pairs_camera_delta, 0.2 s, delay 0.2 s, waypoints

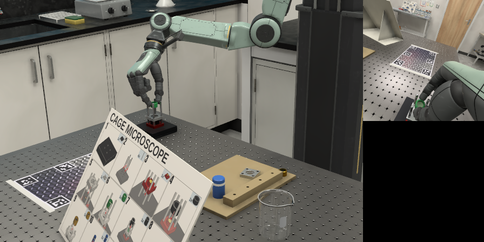R -91 -66 1734, 25 97 6, -76 24 -60, 7, tips 20 37 149, 21 74 150, 8 53 80, -13 50 72. Camera 660, -3 -93 -36

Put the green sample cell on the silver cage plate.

position x=+1 y=+28 z=+11 rotation rx=-0.5 ry=+0.4 rz=-0.4 grip=-7 thumb thumb_x=+1 thumb_y=+6 thumb_z=-2 index index_x=+1 index_y=-5 index_z=-1 middle middle_x=+0 middle_y=+0 middle_z=+0 ring ring_x=+0 ring_y=+0 ring_z=+0
